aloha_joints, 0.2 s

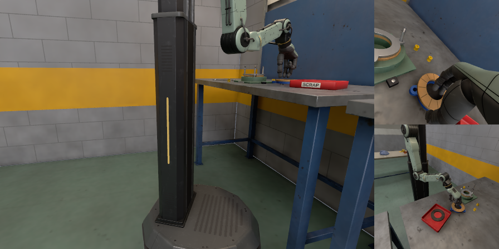R joints -51 3 109 2 -75 -2, 381 414 919, 0 0 -100, 59 81 0, 49, tips 19 22 149, 30 90 150, 8 90 150, -13 49 79. Torso joints 746. Base. Camera 151 -890 942, -24 94 -26, 97 25 1
[-0.893, 0.052, 1.901, 0.028, -1.306, -0.042, 0.43, 0.019, 0.022, 0.149, 0.030, 0.090, 0.150, 0.008, 0.090, 0.150, -0.013, 0.049, 0.079, 0.746, 0.000, 0.000, 0.000]

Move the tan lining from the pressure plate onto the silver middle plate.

[-0.894, 0.044, 1.870, 0.028, -1.269, -0.042, 0.36, 0.019, 0.025, 0.149, 0.030, 0.086, 0.150, 0.008, 0.086, 0.150, -0.013, 0.049, 0.079, 0.746, 0.000, 0.000, 0.000]
